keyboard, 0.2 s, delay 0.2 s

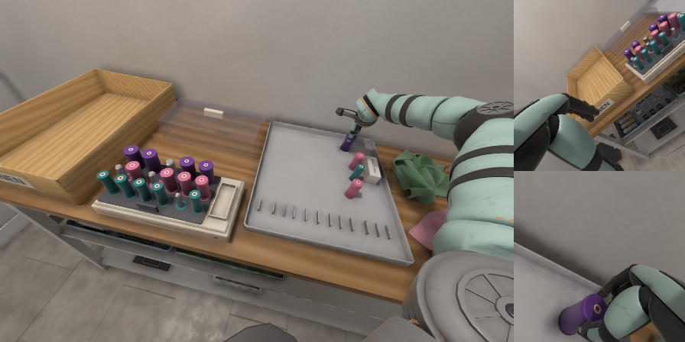R 399 436 610, 0 100 0, 57 0 82, 19, tips 13 17 105, 13 62 105, 6 36 60. L -538 205 25, 0 100 0, -6 0 -100, 81, tips 13 10 103, 18 -89 104, 3 -90 105. Base. Head -27 37. Camera 1300, 7 73 68, 100 -9 0

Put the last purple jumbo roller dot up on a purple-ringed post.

R> r28 x15 middle 0 0 -1
